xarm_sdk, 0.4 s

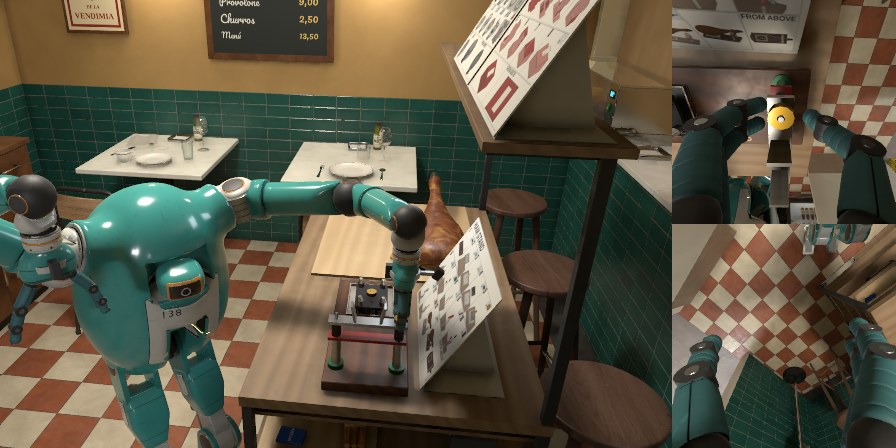R 301 -321 1194, 0 0 -100, 0 100 0, 126, tips 0 -75 146, 12 74 147, -12 74 147. L 591 286 1062, 1 -1 -100, 63 -78 1, 37, tips 0 28 144, 12 -25 145, -12 -28 146. Base. Camera 1226 -531 1767, -65 63 -42, 69 73 1
right.set_servo_cartesian([300.8, -320.8, 1193.7, -179.8, 0.0, -179.9])
right.set_gripper_position(850)
right.move_thumb(0.0, -74.9, 145.6)
right.move_index(11.5, 73.7, 146.7)
right.move_middle(-11.5, 73.7, 146.7)
left.set_servo_cartesian([591.0, 286.0, 1061.8, 179.5, -0.1, 39.1])
left.set_gripper_position(252)
left.move_thumb(0.0, 28.3, 144.4)
left.move_index(11.5, -24.9, 145.5)
left.move_middle(-11.5, -27.6, 146.4)
base.move(0.0, 0.0, 0.0)

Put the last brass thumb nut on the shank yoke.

right.set_servo_cartesian([300.7, -320.8, 1193.9, -179.8, 0.0, -179.9])
right.move_index(11.5, 73.6, 146.8)
right.move_middle(-11.5, 73.6, 146.8)
left.set_servo_cartesian([589.4, 288.3, 1080.3, 179.5, 0.0, 39.0])
left.set_gripper_position(257)
left.move_thumb(0.0, 28.1, 145.1)
left.move_index(11.5, -27.5, 146.6)
left.move_middle(-11.5, -27.5, 146.5)
base.move(0.0, 0.1, 0.0)
